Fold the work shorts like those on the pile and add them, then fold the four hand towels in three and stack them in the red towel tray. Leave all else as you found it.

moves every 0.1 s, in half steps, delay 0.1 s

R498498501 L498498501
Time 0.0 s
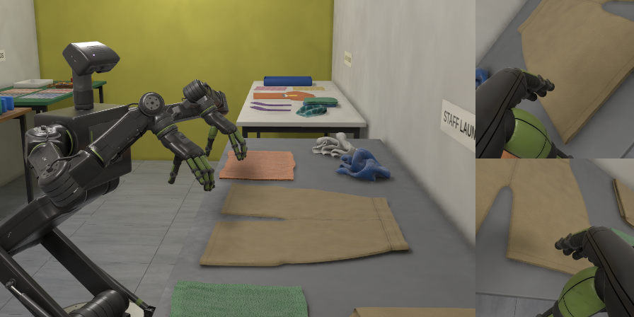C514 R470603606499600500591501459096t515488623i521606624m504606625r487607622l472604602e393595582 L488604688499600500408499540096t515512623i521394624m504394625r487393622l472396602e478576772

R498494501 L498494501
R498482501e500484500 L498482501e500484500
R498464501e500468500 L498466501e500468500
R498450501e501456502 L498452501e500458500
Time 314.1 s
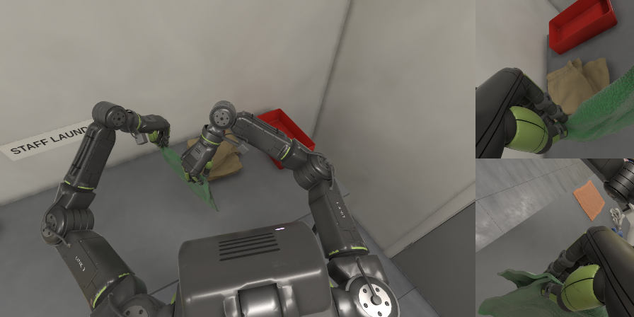C550 R466649351493599507426500433001t515536625i521553626m503552626r488548622l473549609e548633344 L430647388493599507431500428000t514463625i522449626m502449626r487453622l472451609e388635310

hold
hold
hold
hold
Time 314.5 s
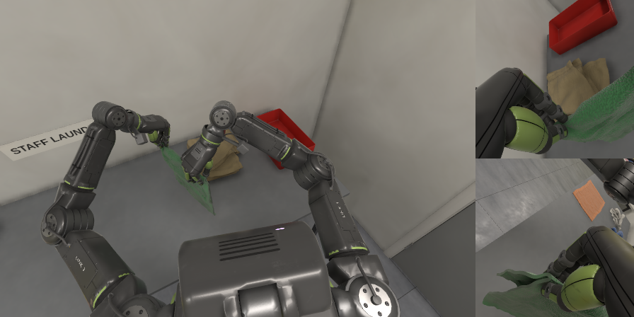C550 R466649351493599507426500433001t515536625i521553626m503552626r488548622l473549609e548633344 L430647388493599507431500428000t514463625i522449626m502449626r487453622l472451609e388635310

hold
hold
hold
hold
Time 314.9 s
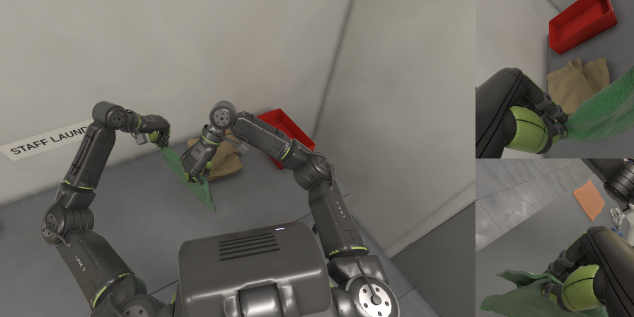C550 R466649351493599507426500433001t515536625i521553626m503552626r488548622l473549609e548633344 L430647388493599507431500428000t514463625i522449626m502449626r487453622l472451609e388635310

hold
hold
hold
hold
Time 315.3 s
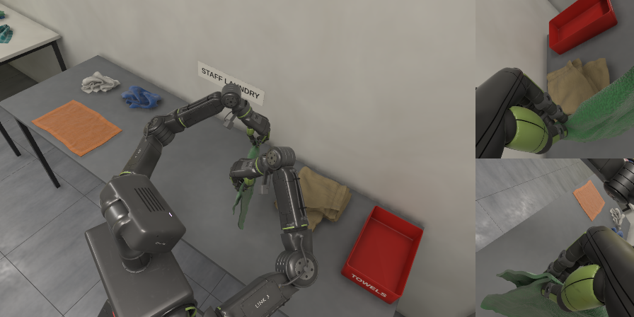C548 R517717410503599510405500531001t515536625i521553626m503552626r488548622l473549609e551702336 L531715460503599510403500524000t514463625i522449626m502449626r487453622l472451609e442703458

hold
hold
hold
hold
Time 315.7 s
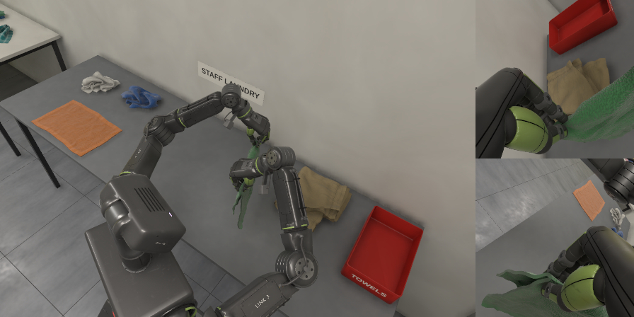C548 R517717410503599510405500531001t515536625i521553626m503552626r488548622l473549609e551702336 L531715460503599510403500524000t514463625i522449626m502449626r487453622l472451609e442703458

hold
hold
hold
hold
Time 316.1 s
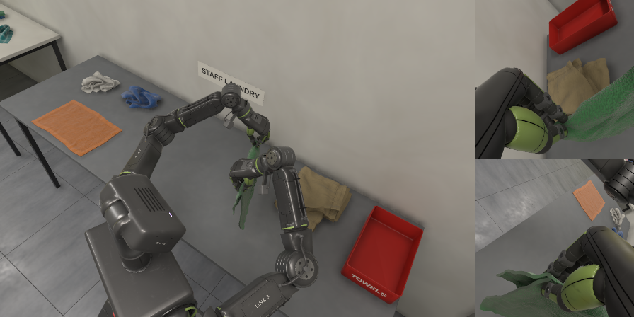C548 R517717410503599510405500531001t515536625i521553626m503552626r488548622l473549609e551702336 L531715460503599510403500524000t514463625i522449626m502449626r487453622l472451609e442703458

B502499499
B508496496
B515492493
B522489489
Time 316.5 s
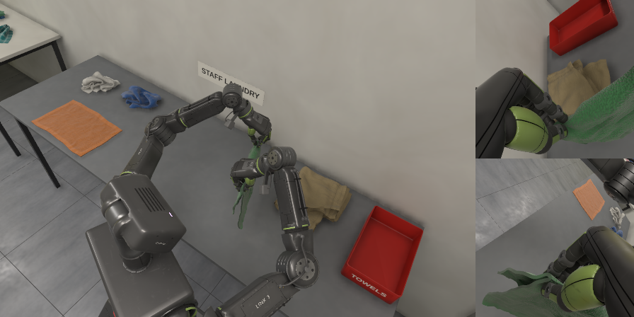C548 R520717410503599510405500532001t515536625i521553626m503552626r488548622l473549609e555702335 L535715460503599510403501525000t514463625i522449626m502449626r487453622l472451609e447703458

B528486486
R506500496 B534483483
B539479480
B543477478
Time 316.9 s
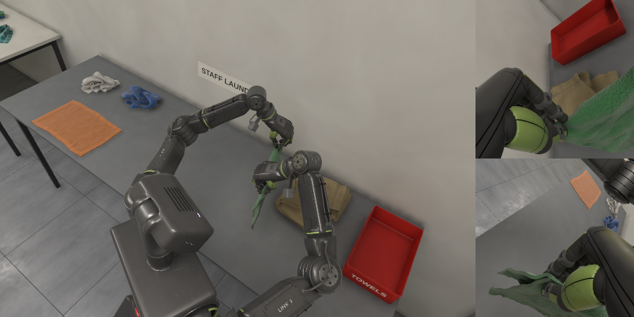C548 R541717408503599509407500537002t515536625i521553626m503552626r488548622l473549609e571702331 L559715457503599510405500530000t514463625i522449626m502449626r487453622l472451609e471703460

L499496496 B546476477
B550474475
B552472474
B552472474
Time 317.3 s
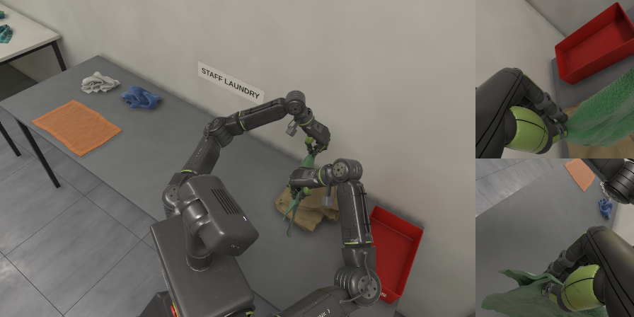C548 R571717403504599509410500544002t515536625i521553626m503552626r488548622l473549609e595702324 L592715451504599509407500537000t514463625i522449626m502449626r487453622l472451609e504703460

B553472473
B552473474
Lm503510495 B550473474
B546475476
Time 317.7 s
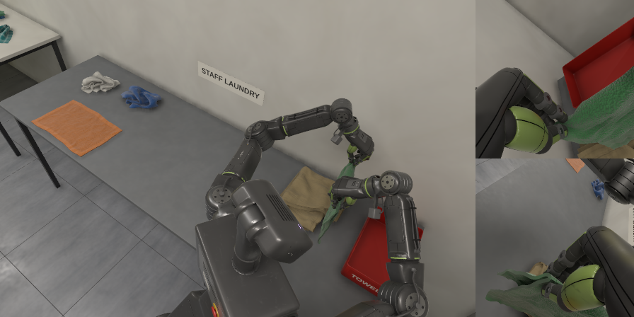C548 R603717395505599509414499551001t514536625i521553626m503552626r488548622l473549609e620702315 L628715441505599509411500545000t515463625i522449626m503449626r487453622l472451609e539703457

B544477478
Lm500511494 B539480481
B534482483
B528486486
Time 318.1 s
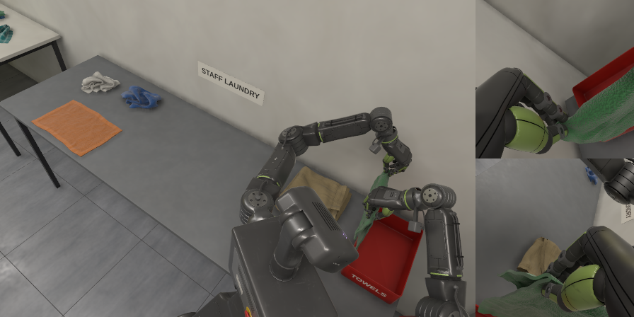C548 R626717387505599509417499556001t514536625i521553626m503552626r488548622l473549609e638702306 L654715431505599509413500550000t515463625i522449626m504449626r487453622l472451609e567703453

B522489489
B516492492
B508496496
hold
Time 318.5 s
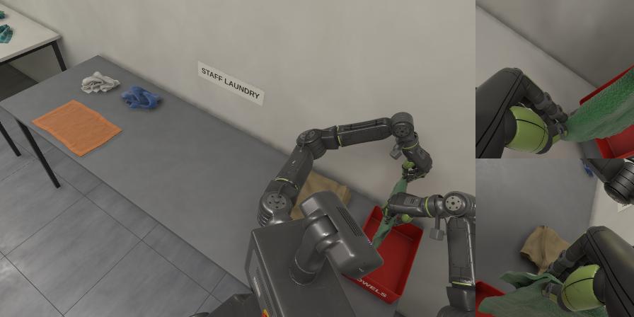C548 R636717383505599509419499558001t514536625i521553626m503552626r488548622l473549609e646702302 L665715427505599509415500552000t515463625i522449626m504449626r487453622l472451609e578703451

hold
hold
hold
hold
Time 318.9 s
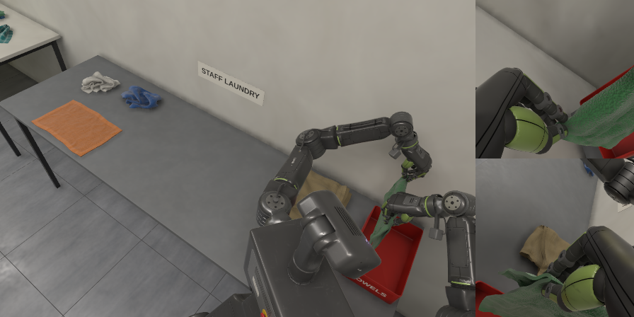C548 R634717384506599508419500558001t514536625i521553626m503552626r488548622l473549609e646702302 L663715427506599508415501552000t515463625i522449626m504449626r487453622l472451609e578703451

hold
hold
hold
hold
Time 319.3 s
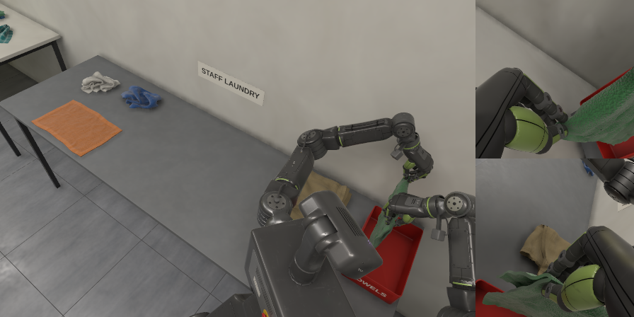C548 R635717383505599508419499558001t514536625i521553626m503552626r488548622l473549609e646702302 L664715427506599509415500552000t515463625i522449626m504449626r487453622l472451609e578703451

R497498497 L497498497
hold
hold
hold
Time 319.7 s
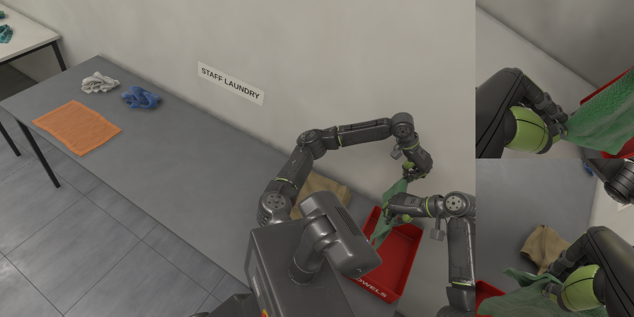C548 R635717384506599508419500558001t514536625i521553626m503552626r488548622l473549609e646702302 L664715427506599509415500552000t515463625i522449626m504449626r487453622l472451609e578703451

hold
hold
hold
hold
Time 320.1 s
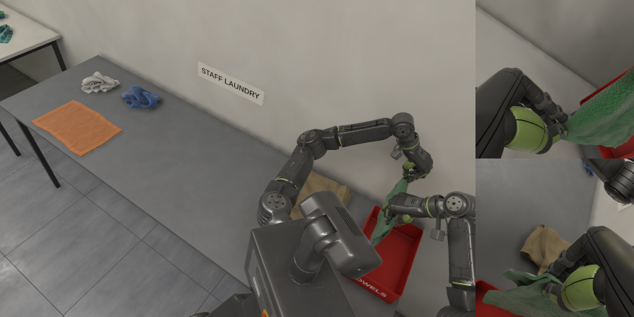C548 R635717384506599508419500558001t514536625i521553626m503552626r488548622l473549609e646702302 L664715427506599509415500552000t515463625i522449626m504449626r487453622l472451609e578703451

hold
hold
hold
hold
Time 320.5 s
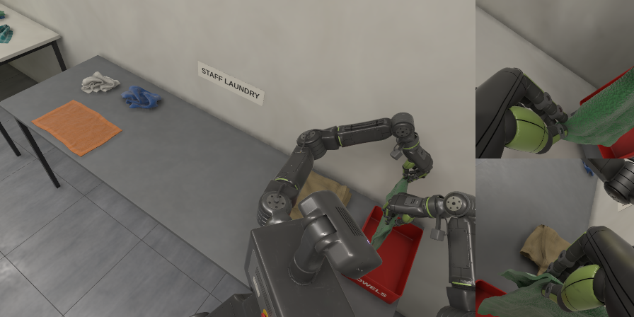C548 R635717384506599508419500558001t514536625i521553626m503552626r488548622l473549609e646702302 L664715427506599509415500552000t515463625i522449626m504449626r487453622l472451609e578703451

hold
hold
hold
hold
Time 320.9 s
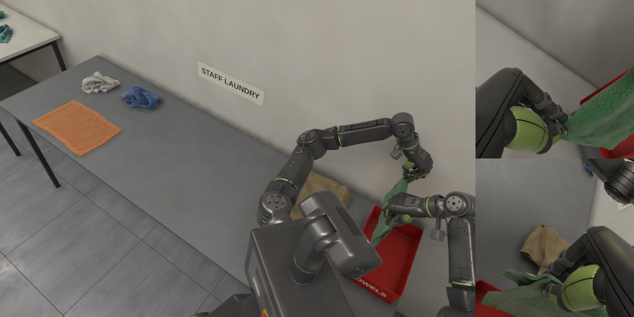C548 R635717384506599508419500558001t514536625i521553626m503552626r488548622l473549609e646702302 L664715427506599509415500552000t515463625i522449626m504449626r487453622l472451609e578703451

hold
hold
hold
hold
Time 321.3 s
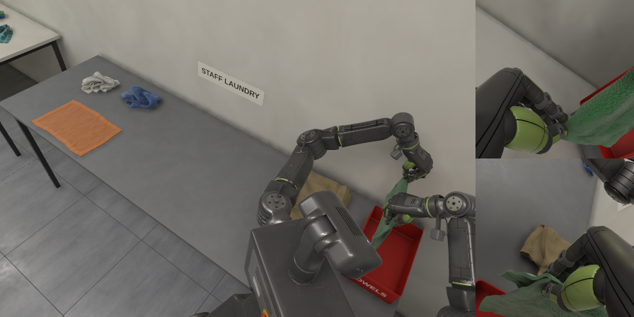C548 R635717384506599508419500558001t514536625i521553626m503552626r488548622l473549609e646702302 L664715427506599509415500552000t515463625i522449626m504449626r487453622l472451609e578703451

hold
hold
hold
hold
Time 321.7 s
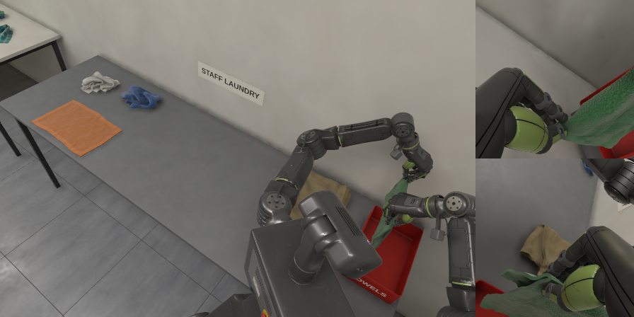C548 R635717384506599508419500558001t514536625i521553626m503552626r488548622l473549609e646702302 L664715427506599509415500552000t515463625i522449626m504449626r487453622l472451609e578703451

hold
hold
hold
hold
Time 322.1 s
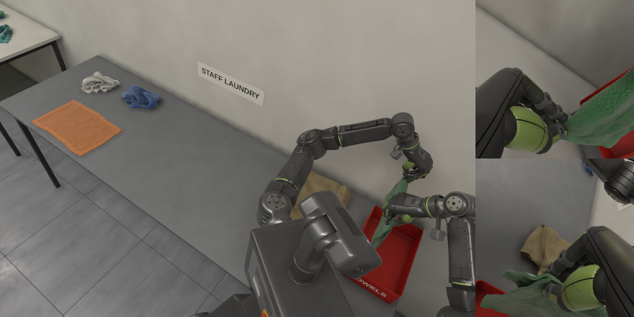C548 R635717384506599508419500558001t514536625i521553626m503552626r488548622l473549609e646702302 L664715427506599509415500552000t515463625i522449626m504449626r487453622l472451609e578703451

hold
hold
hold
hold
hold
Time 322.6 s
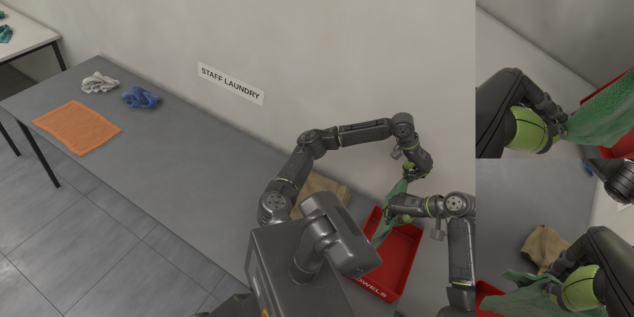C548 R635717384506599508419500558001t514536625i521553626m503552626r488548622l473549609e646702302 L664715427506599509415500552000t515463625i522449626m504449626r487453622l472451609e578703451

hold
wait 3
R499498497 L499498497
R498500499 L501500498
R497506501500502500500 L503504499500502500500
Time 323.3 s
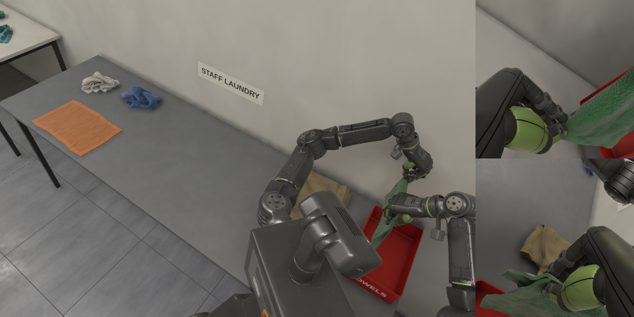C548 R635718384506599508419500558001t514536625i521553626m503552626r488548622l473549609e646702302 L664715427506599509415500552000t515463625i522449626m504449626r487453622l472451609e578703451

R496510505500504500500 L502510501500504500500
R494516506500506500500 L503516503500506500500
R492520510500506500500 L504520506500506500500
R492526512499508502500 L503526503500508500500
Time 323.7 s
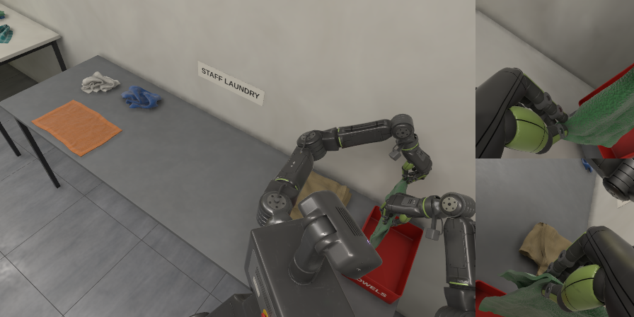C548 R635721386506600508421500561001t514536625i521553626m503552626r488548622l473549609e646704303 L665719428506600508417500555000t515463625i522448626m504449626r487453622l472451609e578705451

R490530511497508501500 L502532501499510502500
R489532507500508500500 L500532500499508502500
R488532504500506500500 L498532499500506500500
R489530503500506500500 L496530499
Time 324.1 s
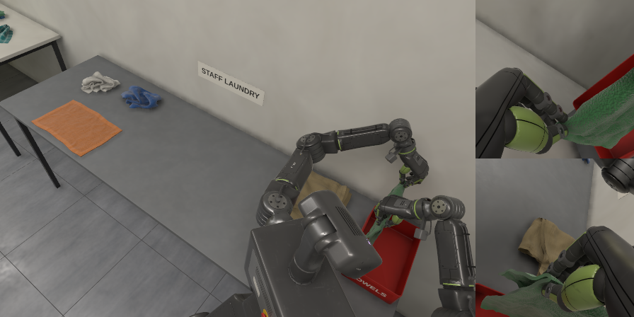C548 R633729388505600507424500565001t514536625i521553626m503552626r488548622l473549609e646708303 L666727429505600507420500560000t515463625i522448626m504449626r487453622l472451609e578709451

R491524503 L496524501500502500500
R493520502 L494516500500502500500
R494514500500502500500 L494512498500502500500
R494508498 L497508497
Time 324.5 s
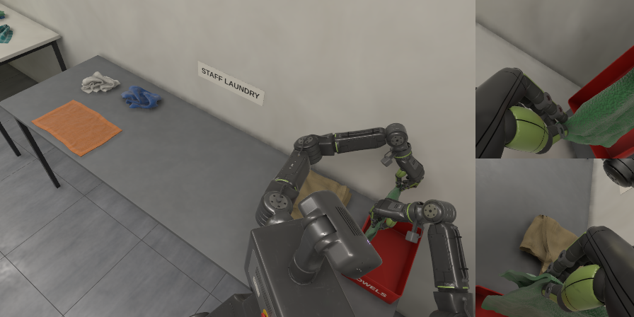C548 R631734390506600506426500567001t514536625i521553626m503552626r488548622l473549609e645711303 L665732430505600507421500562000t515463625i522448626m504449626r487453622l472451609e576711452

hold
L499498497
R499498497 L499498497
hold
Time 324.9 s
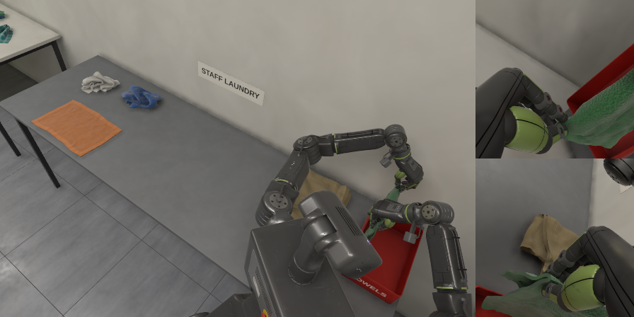C548 R631734390506600506426500567001t514536625i521553626m503552626r488548622l473549609e645712303 L665732429505600507421500562000t515463625i522448626m504449626r487453622l472451609e576712452

hold
hold
hold
hold
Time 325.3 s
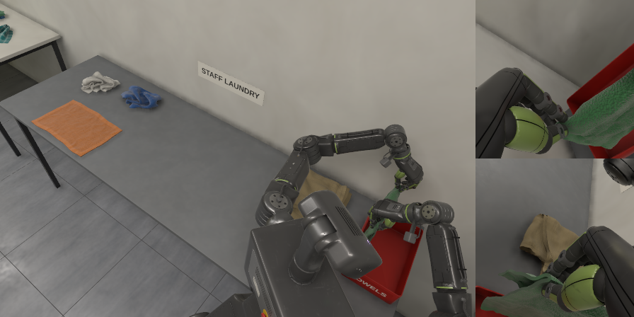C548 R631734390506600506426500567001t514536625i521553626m503552626r488548622l473549609e645712303 L665732430505600507421500562000t515463625i522448626m504449626r487453622l472451609e576712452

R524518478 L526518479501502498500
R550540462 L550540462
R556556457502500501500e509530461 L551556460500500500500
R545560464502498501500 L540560469500496500500
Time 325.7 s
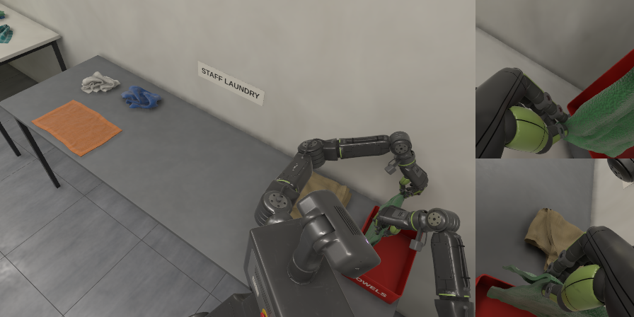C548 R640742384505600507426499567001t514536625i521553626m503552626r488548622l473549609e647716297 L673740424506600507422500562000t515463625i522448626m504449626r487453622l472451609e583715448

R537560470501496498500 L533560475
R537562470501494498500 L531560476501496498500
R545558464500494500500 L534556473501492498500e526518477
R554554459500492500500 L542552470500492500500
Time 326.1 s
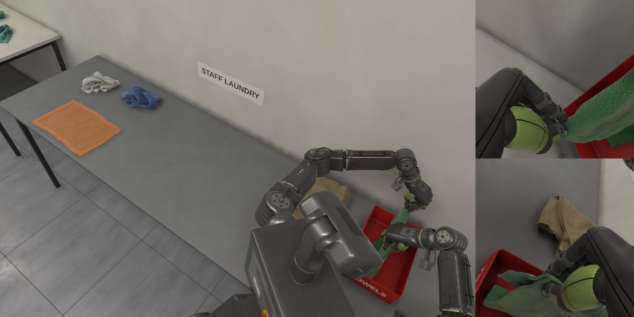C548 R649756378505600507423499564001t514536625i521553626m503552626r488548622l473549609e647724291 L681754419506600507419501559000t515463625i522448626m504449626r487453622l472451609e587720444

R556548459 L545548464500494500500
R553546461500496500500 L545546464501494498500
R543536466501494498500 L537534472501494498500
R532522475 L526522479
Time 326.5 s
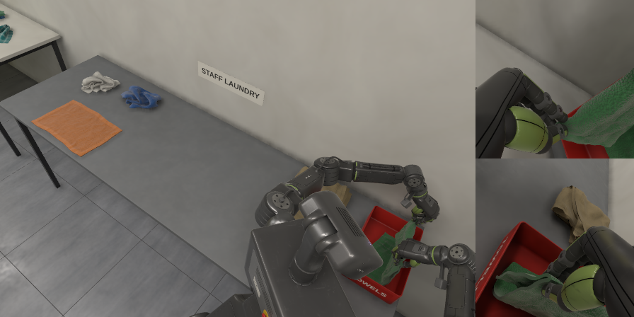C548 R660766370504600508421499561001t514536625i521553626m503552626r488548622l473549609e647727289 L690764413505600507417501555000t515463625i522448626m504449626r487453622l472451609e594723438

R515508486498498499500 L510510489501498498500
R502502494 L499500496
hold
R496496499501500498500
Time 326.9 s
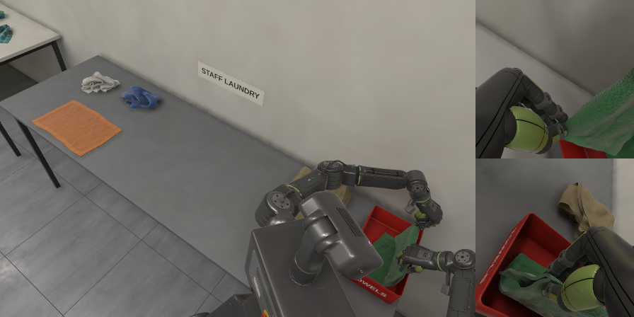C548 R663768368505600507420499559001t514536625i521553626m503552626r488548622l473549609e646728288 L692766411506600507416501554000t515463625i522448626m504449626r487453622l472451609e596724435

R499496497 L499498497
hold
hold
hold
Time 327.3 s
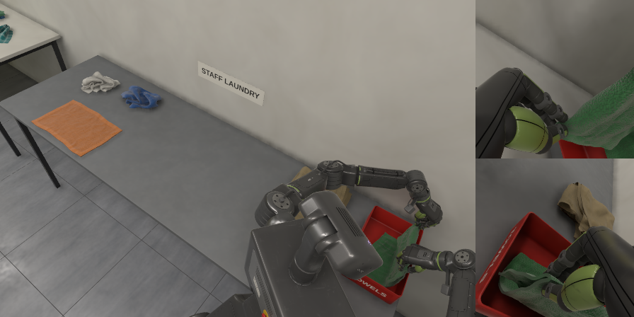C548 R663768368505600507420500559001t514536625i521553626m503552626r488548622l473549609e646728288 L692766411506600507416501554000t515463625i522448626m504449626r487453622l472451609e596724435

hold
hold
hold
hold
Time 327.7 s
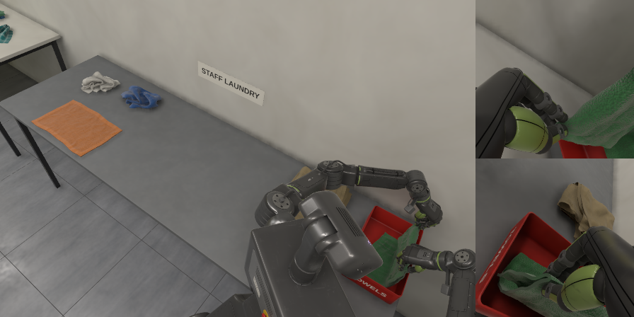C548 R663768368505600507420500559001t514536625i521553626m503552626r488548622l473549609e646728288 L692766411506600507416501554000t515463625i522448626m504449626r487453622l472451609e596724435

hold
hold
hold
hold
R501500496 L501498496
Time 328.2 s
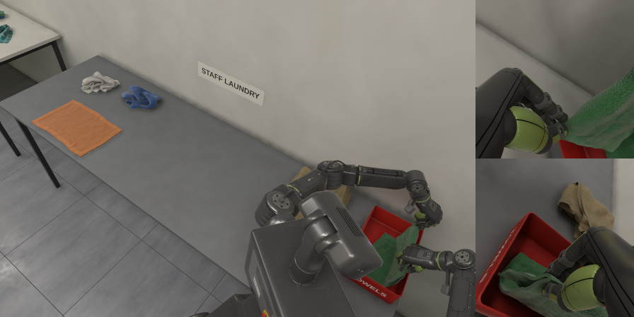C548 R663768368505600507420500559001t514536625i521553626m503552626r488548622l473549609e646728288 L692766411506600507416501554000t515463625i522448626m504449626r487453622l472451609e596724435

R504504493 L504502493
R510508489 L510508489499498502500
R515510486 L515514486501498503500
R520514483 L520516485
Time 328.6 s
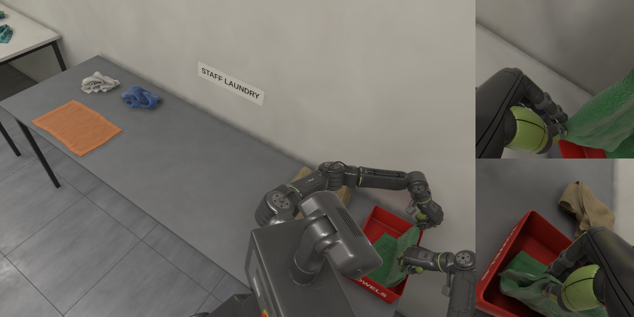C548 R665769367505600507420500559001t514536625i521553626m503552626r488548622l473549609e646728288 L694768410505600507415500553000t515463625i522448626m504449626r487453622l472451609e599724432

R521518482 L520516483
R518518483 L518516483
R515514486 L515514486
R510510489 L509510490
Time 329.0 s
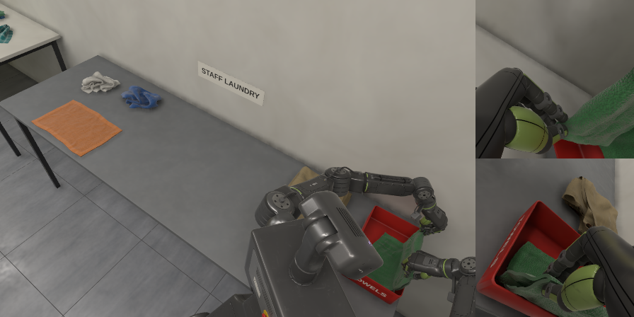C548 R669773364505600508420500559001t514536625i521553626m503552626r488548622l473549609e646729288 L699771407504600507415500553000t515463625i522448626m504449626r487453622l472451609e602725427

R504506493 L504504493
hold
hold
hold
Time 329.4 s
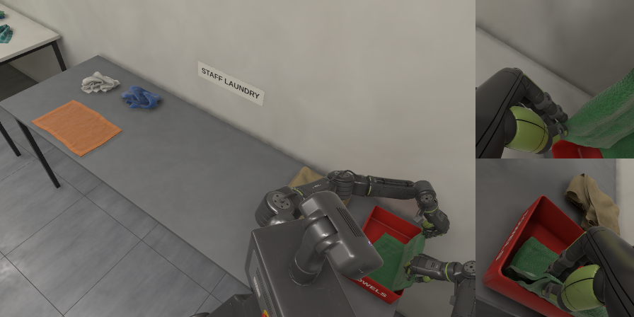C548 R671775362505600507420500559001t514536625i521553626m503552626r488548622l473549609e646729288 L700773406504600507416500553000t515463625i522448626m504449626r487453622l472451609e604725425

hold
hold
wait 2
R474502515e500498506 L475504513
R453508529 L453512529
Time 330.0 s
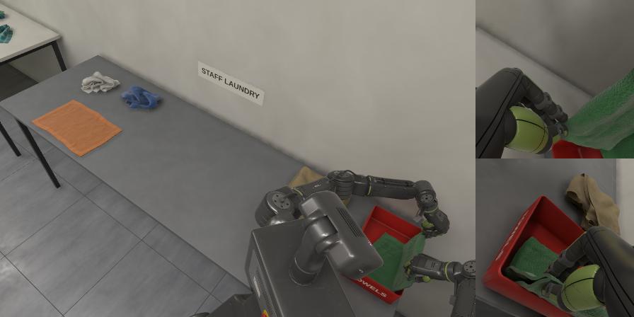C548 R669776364505600507420500559001t514536625i521553626m503552626r488548622l473549609e646729288 L699774406505600508416500554000t515463625i522448626m504449626r487453622l472451609e602726427

R450522532497500501500 L446526535497500501500
R453538529497500503500 L452538531495500503500
R460544525499500504500 L460544525497500503500
R463546524500500506500 L463546522498500506500
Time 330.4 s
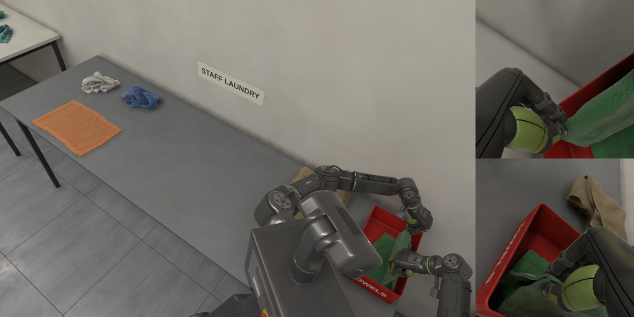C548 R659783371503600506419499559001t514536625i521553626m503552626r488548622l473549609e644734291 L688782414503600505415500553000t515463625i522448626m504449626r487453622l472451609e593732435

R463544522499500508500 L465542522499500508500
R463540522501500509500 L463540524501500511500
R463536522503500509500 L463534524503500511500e486504510
R465532522503500509500 L464532520503500509500e489504509
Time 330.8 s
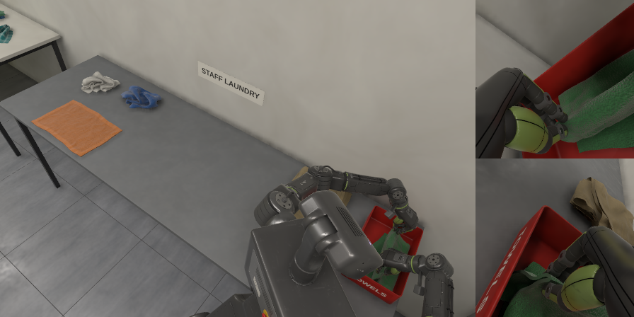C548 R651793376496600506420493559001t514536625i521553626m503552626r488548622l473549609e640740296 L680791419496600506416494553000t515463625i522448626m504450626r487453622l472451609e588735438

R468530519501500509500 L468528519501500509500e492506504
R472526516501498509500 L473526517501500511500
R480520510502500507500 L479520512503500509500
R485512506503500505500 L485512506
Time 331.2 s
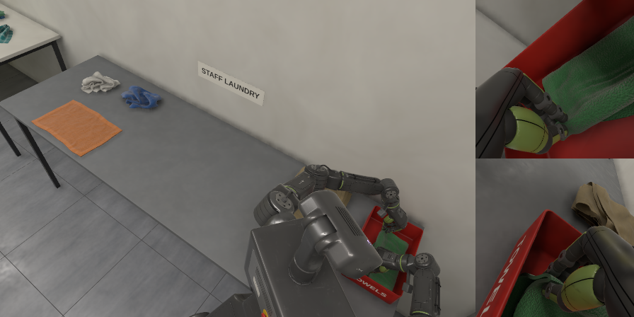C548 R645798380490599507420488558001t514536625i521553626m503552626r488548622l473549609e637743300 L675797423490599506416488553000t515463625i522449626m504450626r487453622l472451609e587735439

R491504501503500503500 L491506503
L496500501502500501500
L499496497
hold
